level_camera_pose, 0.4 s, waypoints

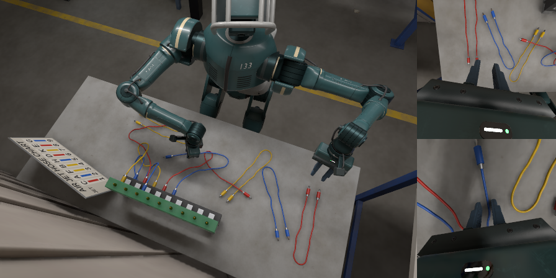R -127 1115 424, -25 97 -4, -20 -1 98, 22. L 358 895 254, -18 94 -30, -84 1 54, 28. Base. Camera 1935, -3 91 40, 100 3 0
R468779356475597496480499598022 L590724313482594470416501554028 B500500500

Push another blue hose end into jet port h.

R468777356474596495480499598028
